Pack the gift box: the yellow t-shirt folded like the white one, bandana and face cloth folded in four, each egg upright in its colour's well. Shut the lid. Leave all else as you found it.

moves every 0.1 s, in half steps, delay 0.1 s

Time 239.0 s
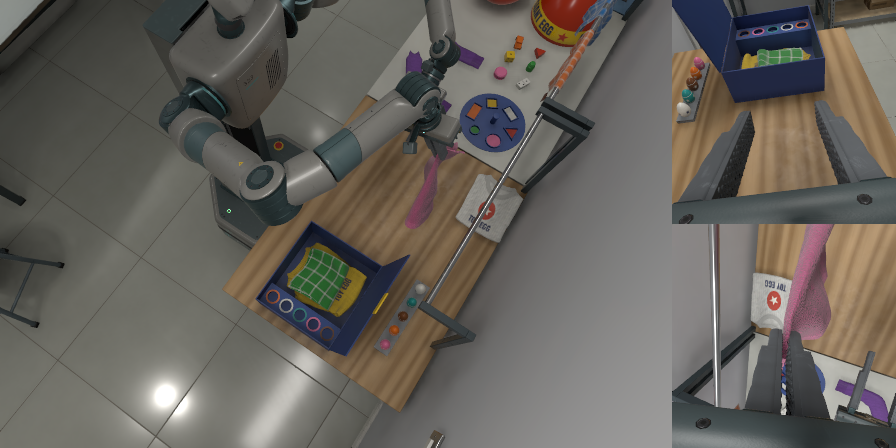C572 R568764376538592499421533552005e472715330 L551822420453550427416500554060e567783553

R432538508531492503500
R432538508531494503500
R432538508529494503500
R434538508527496501500
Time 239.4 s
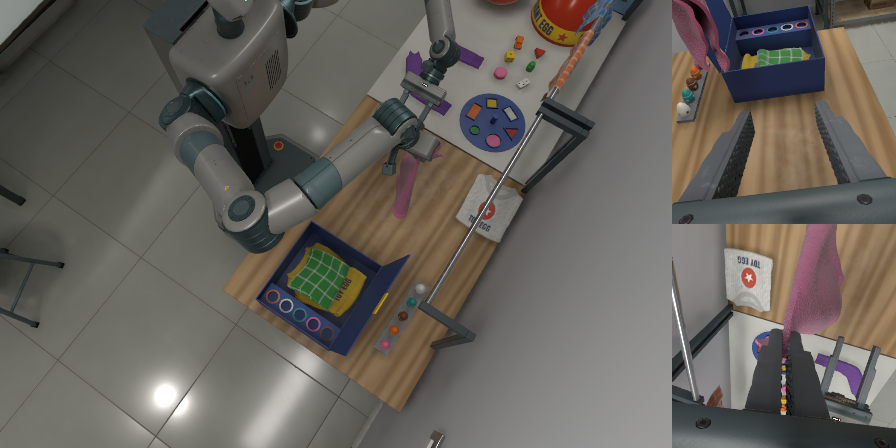C572 R557770378538591517419523553005e463723319 L551822420453550427416500554060e567783553

R434540508525496502500
R436540507523496502500
R436542505523496502500
R436544503523498502500
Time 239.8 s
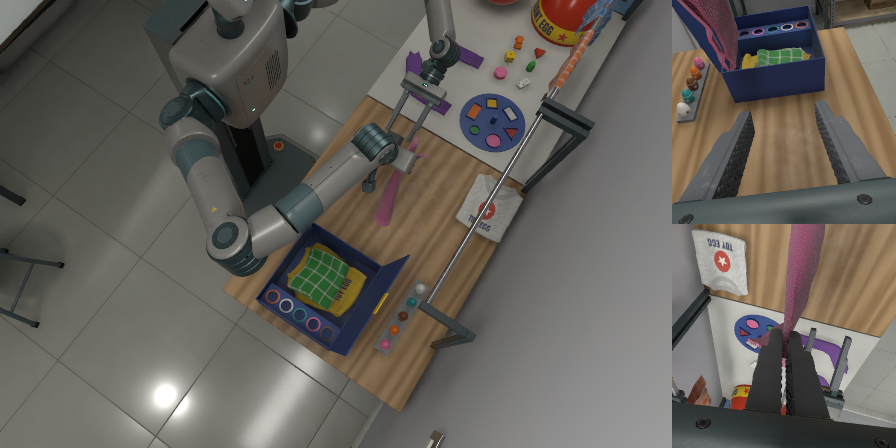C572 R547777379537588531417515554005e454733309 L551822420453550427416500554060e567783553

R436546503521498502500e446552461
R434546504521498502500
R434548504519498505500
R433550502519500505500
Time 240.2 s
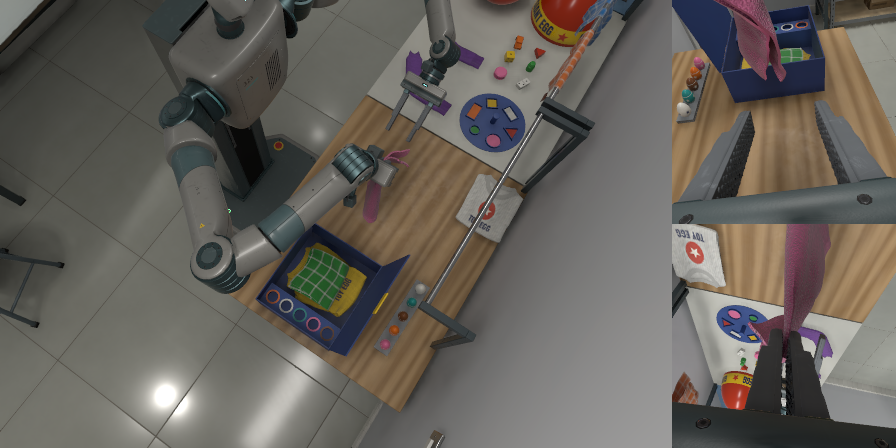C572 R536785380536583542417508555005e444742302 L551822420453550427416500554060e567783553

R437548501517500503500
R453534500513500502500
R474518501
hold
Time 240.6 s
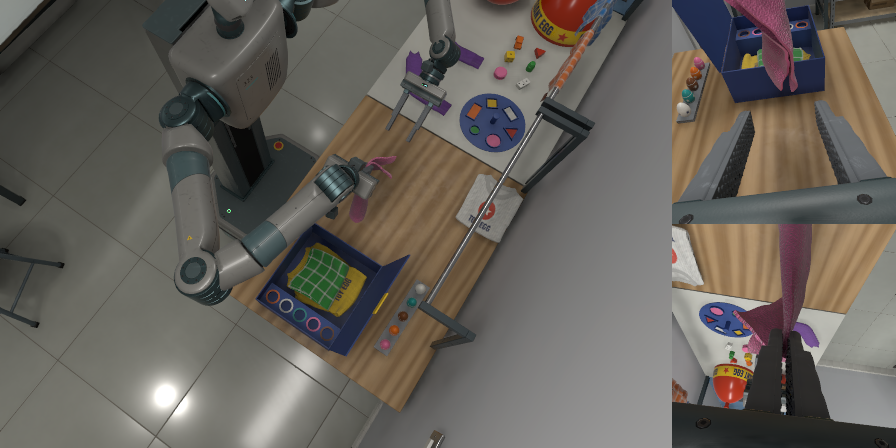C572 R527793380535580550417502555005e434750297 L551822420453550427416500554060e567783553

R498500502
hold
hold
hold
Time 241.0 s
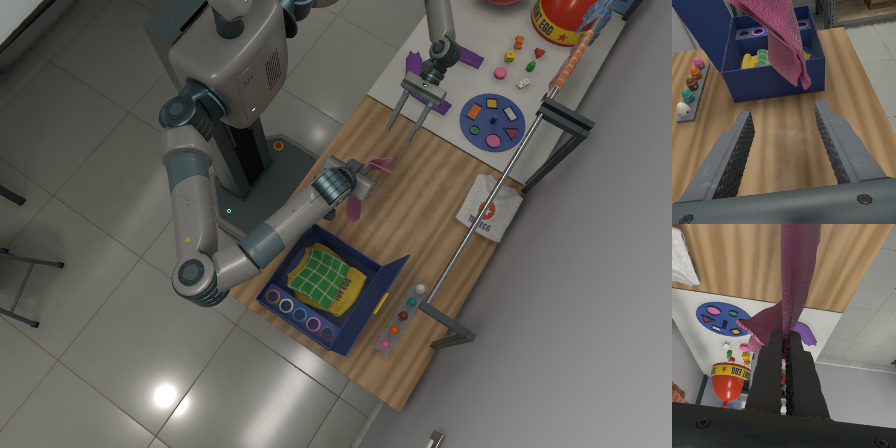C572 R525794380534579551416500555005e433751297 L551822420453550427416500554060e567783553

R498498500
hold
hold
hold
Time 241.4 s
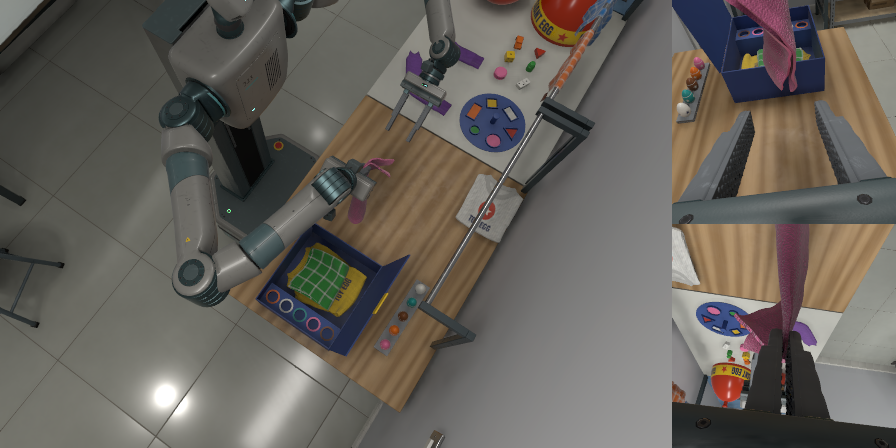C572 R525794380534579551416501555005e433751297 L551822420453550427416500554060e567783553

hold
hold
hold
hold
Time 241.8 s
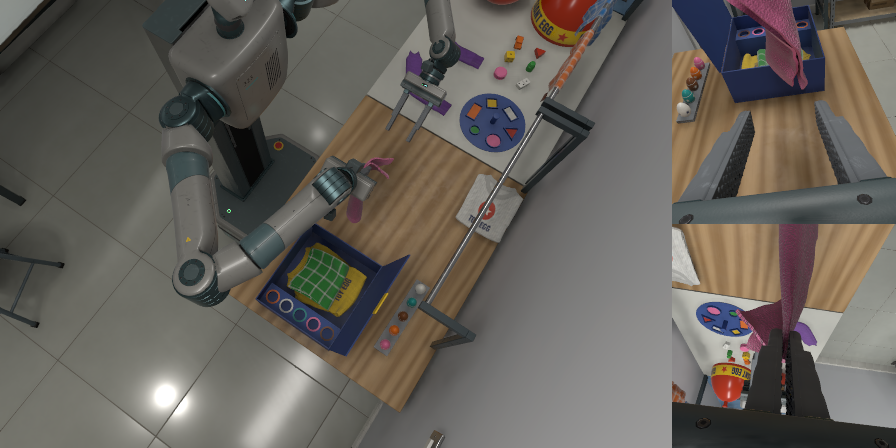C572 R525794380534579551416500555005e433751297 L551822420453550427416500554060e567783553

hold
hold
hold
hold
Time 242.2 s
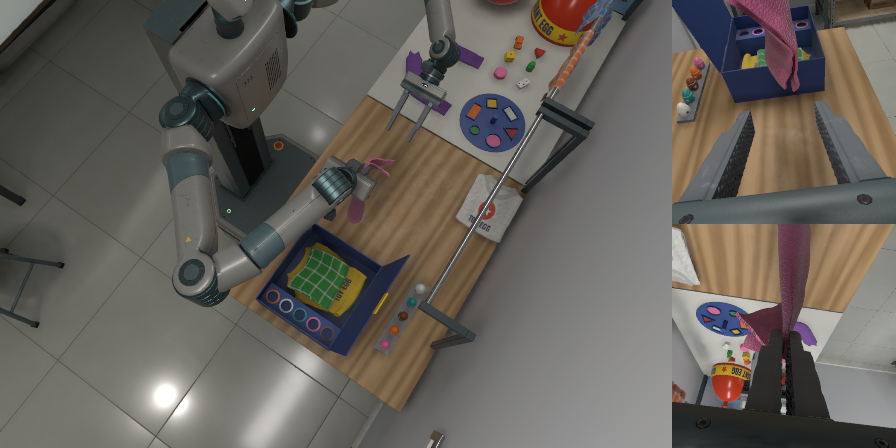C572 R525794380534579551416500555005e433751297 L551822420453550427416500554060e567783553

hold
hold
hold
hold
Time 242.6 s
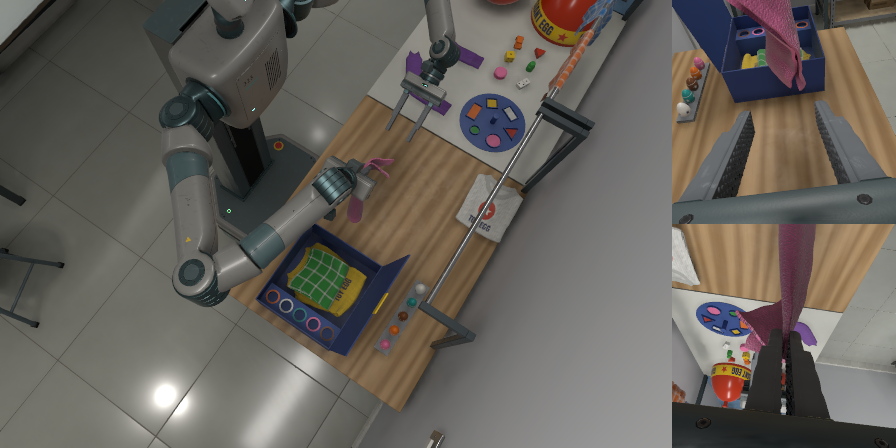C572 R525794380534579551416500555005e433751297 L551822420453550427416500554060e567783553

hold
hold
hold
hold
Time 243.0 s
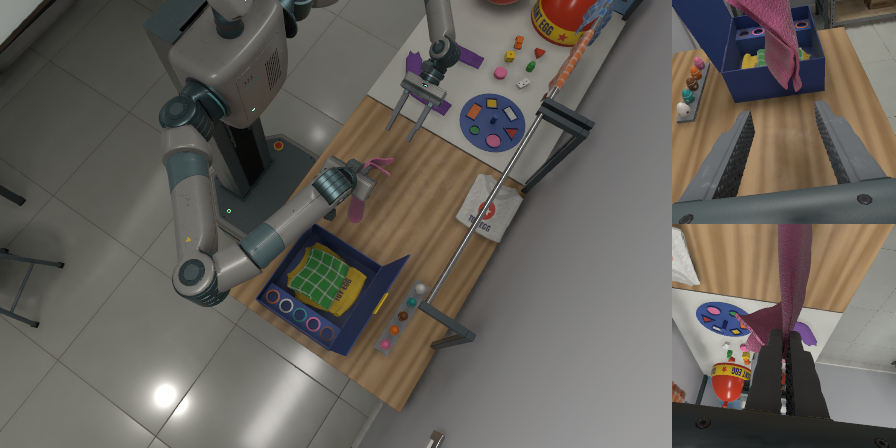C572 R525794380534579551416500555005e433751297 L551822420453550427416500554060e567783553

hold
hold
hold
hold
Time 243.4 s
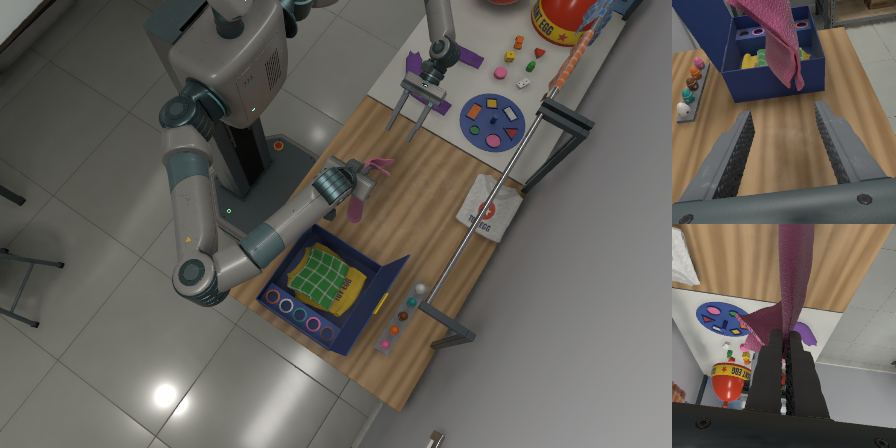C572 R525794380534579551416500555005e433751297 L551822420453550427416500554060e567783553

hold
hold
hold
hold
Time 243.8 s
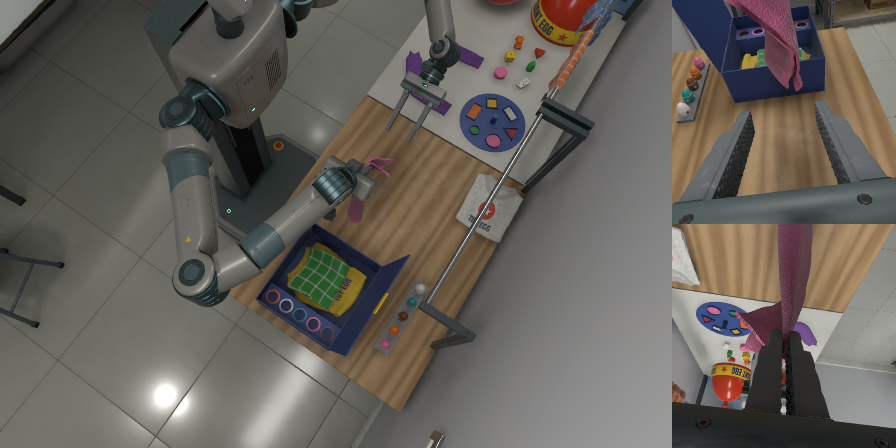C572 R525794380534579551416500555005e433751297 L551822420453550427416500554060e567783553

hold
hold
hold
hold
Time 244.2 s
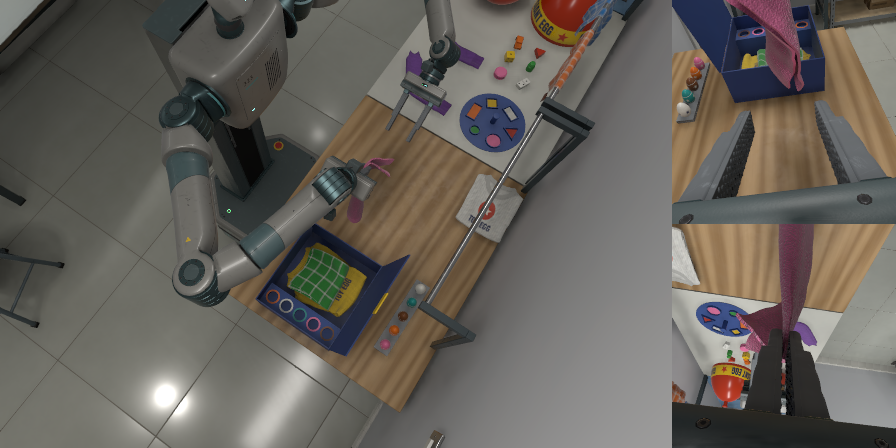C572 R525794380534579551416500555005e433751297 L551822420453550427416500554060e567783553

hold
hold
L503484493502508500503
L508470486504516497504
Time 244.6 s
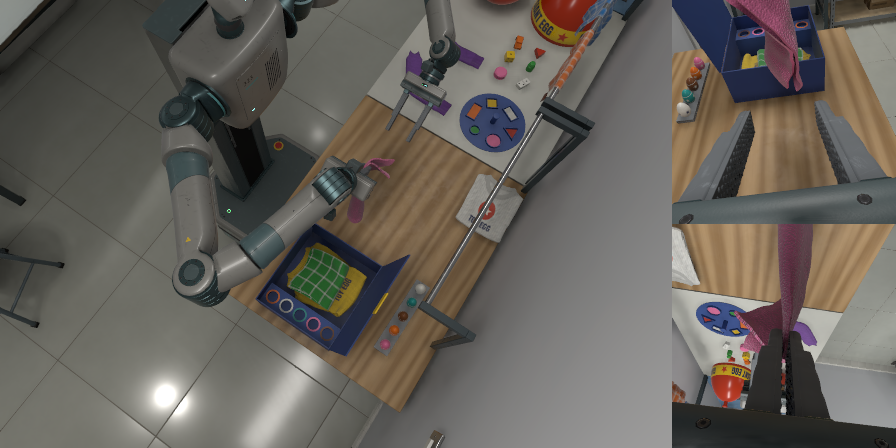C572 R525794380534579551416500555005e433751297 L551822420453550427416500554060e567783553

L510458478505524495500
L508456474507526495500
L505458473507526495500
L503460471507524495504
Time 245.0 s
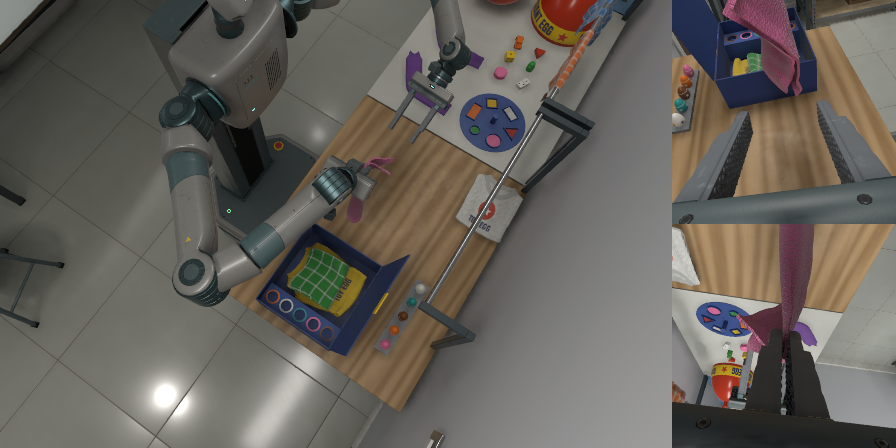C572 R526794380534579551416501555005e433751297 L553817417446553434423500564064e572781545

L501464469505526493500
L499466470505526493500
L496468468505526493500
L496470468505526493504
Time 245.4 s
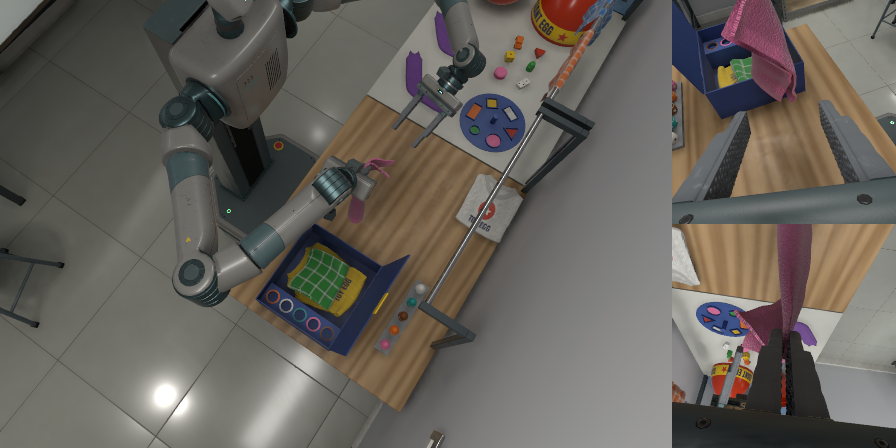C572 R525794380534579551416501555005e433751297 L554811412439557445434500575068e577779532

L494474467505526493500e521476413
L492476465505528493500
L489478461504528491500
L486478458504528491504
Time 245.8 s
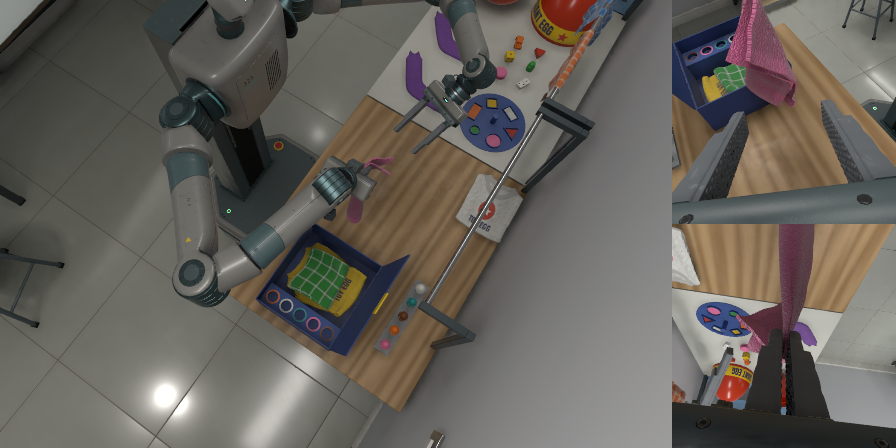C572 R525794380534579551416501555005e433751297 L554806406433561457446500584072e580775518

L484480454504528491500
L481480453504528491500
L479480449504528491500
Re502504500 L474482448502528489504e494472389
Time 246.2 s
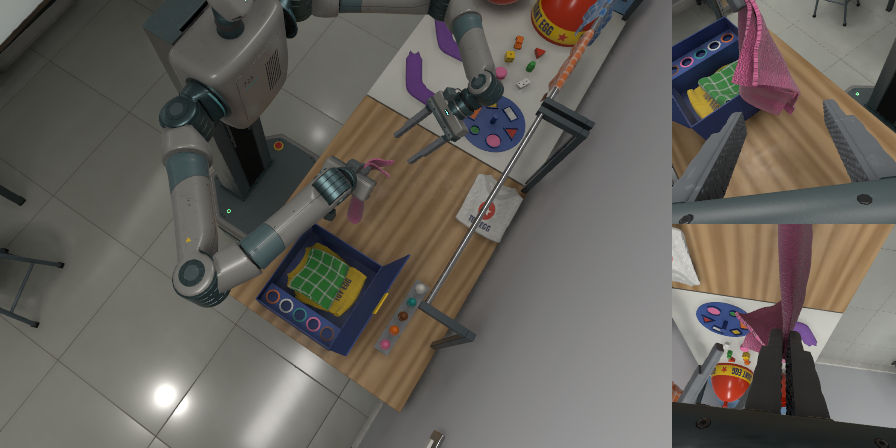C572 R525794380534579551416500555005e433751297 L551803399430565471462500592076e582772501

L472484444502530489500e488474388
L472488446502528489500e485476391
L479492463501520494500e486484423
Re504496501 L489496482
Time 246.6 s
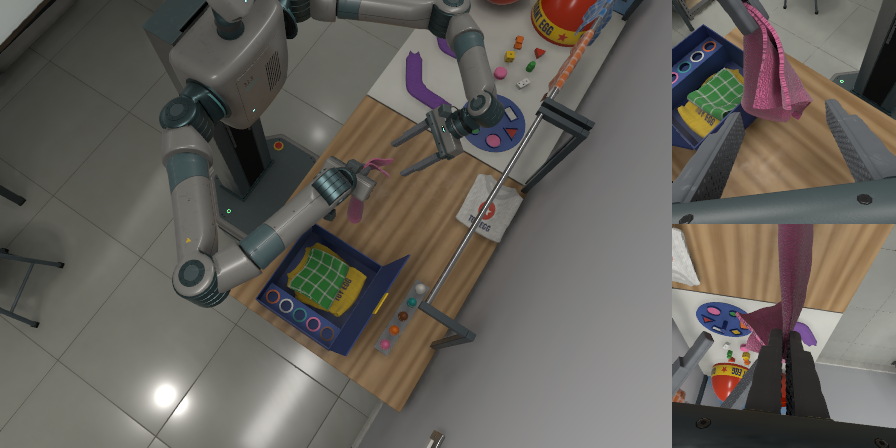C572 R525794380534579551416500555005e433751297 L547800389430570485478500598080e581767483

hold
hold
hold
hold
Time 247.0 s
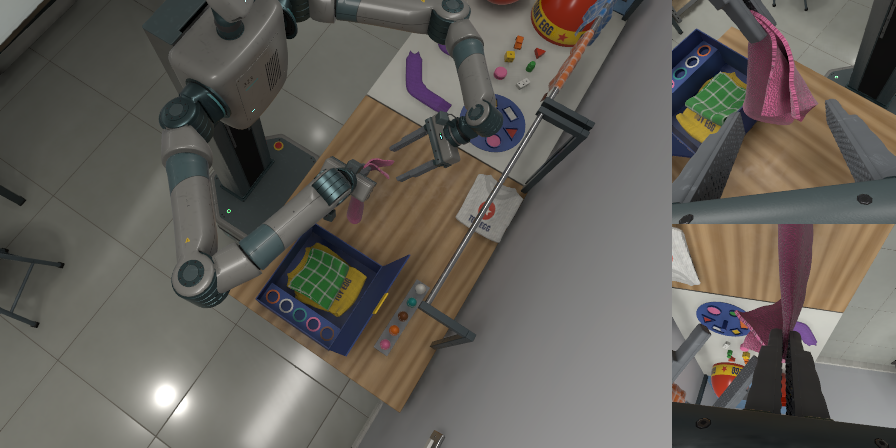C572 R525794380534579551416501555005e433750297 L546800386430570488483500598080e580765478

hold
L500498502
R498498502 L501496504
hold
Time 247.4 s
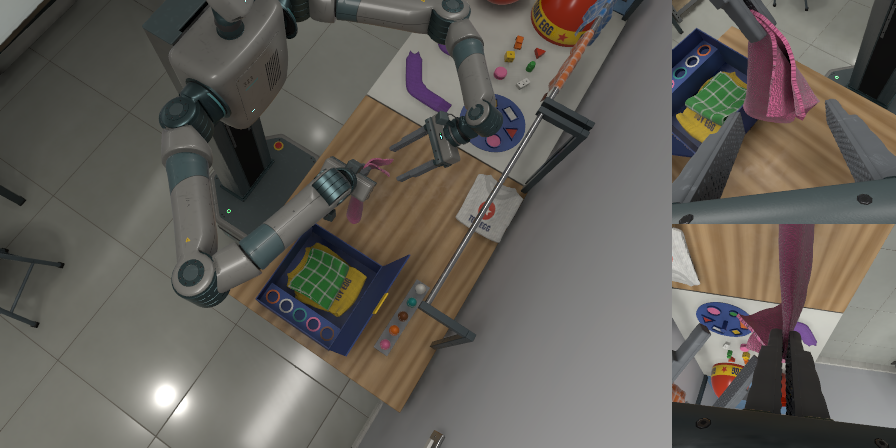C572 R525794380534579551416500555005e433750297 L546800386430570488483500598080e580765479

hold
hold
hold
hold
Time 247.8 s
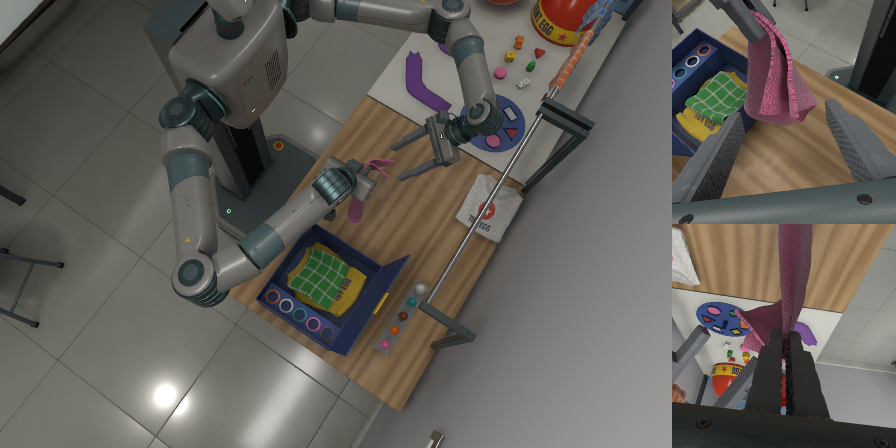C572 R525794380534579551416501555005e433750297 L546800387430570488482500598080e580765479

hold
hold
hold
hold
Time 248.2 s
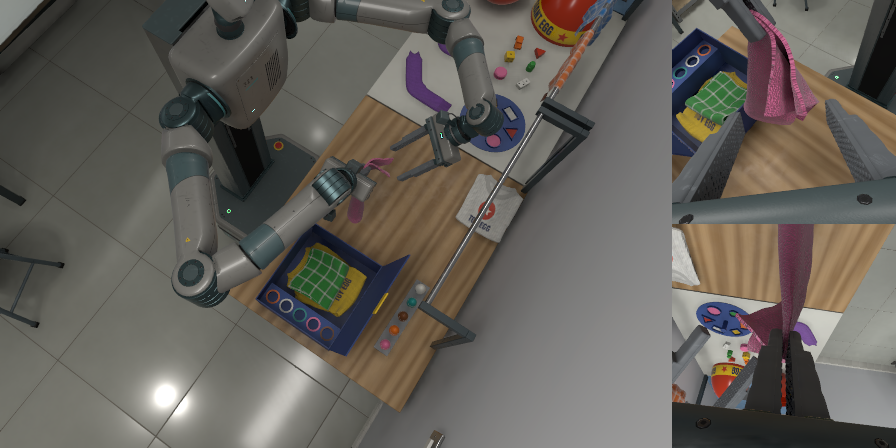C572 R525794380534579551416500555005e433750297 L546800387430570488482500598080e580765479

hold
hold
hold
hold
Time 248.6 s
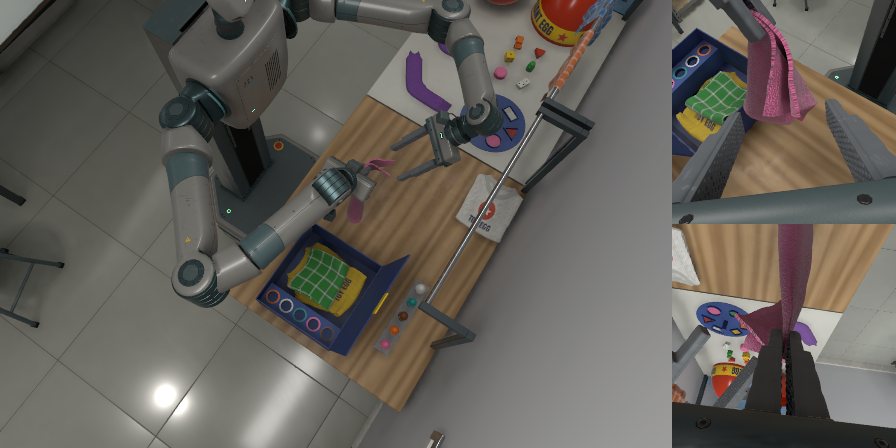C572 R525794380534579551416500555005e433750297 L546800387430570488482500598080e580765479

hold
hold
hold
hold
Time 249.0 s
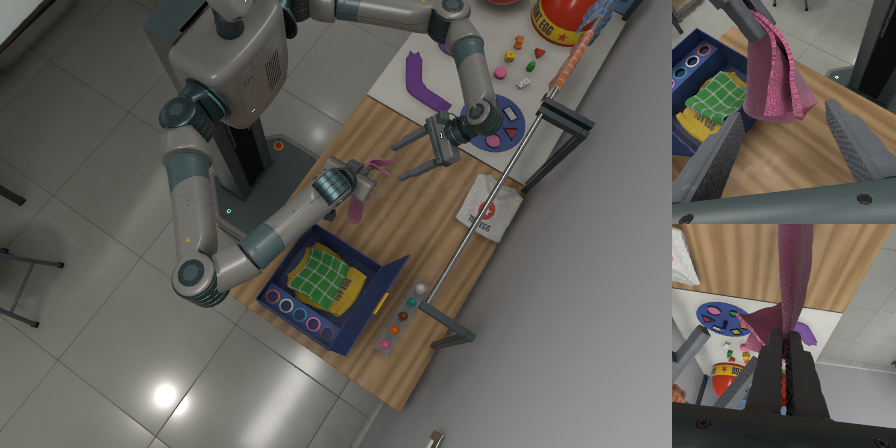C572 R525794380534579551416500555005e433750297 L546800387430570488482500598080e580765479

hold
hold
L488508500500500500496
L477516496
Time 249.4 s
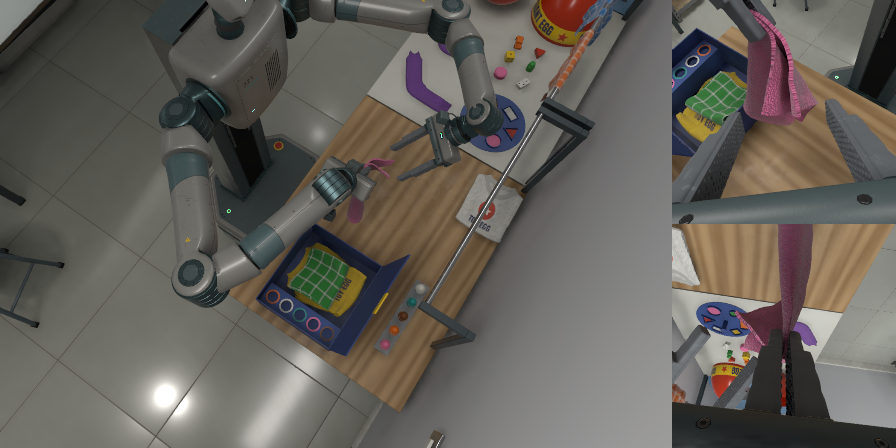C572 R525794380534579551416500555005e433750297 L546800387430570488482500598080e580765479

L467522496
L464522494
L464524494
L466522494
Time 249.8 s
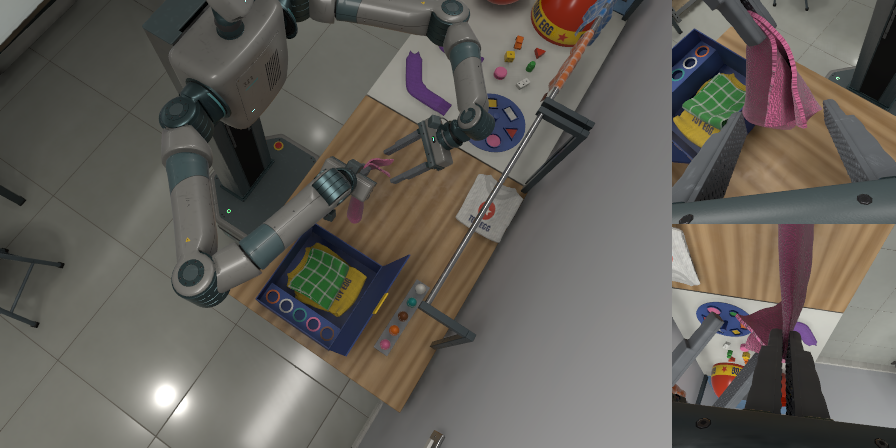C572 R525794380534579551416500555005e433750297 L541804385430570488483500598076e580767478

L475516496
hold
hold
L499498504500500500490
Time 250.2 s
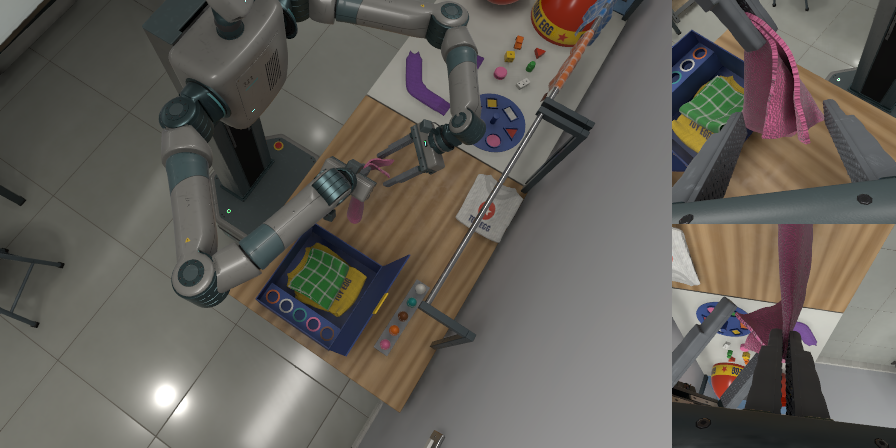C572 R525794380534579551416500555005e433750297 L538806385430570488483500598076e580769478

hold
hold
hold
L498498502500500498489
hold
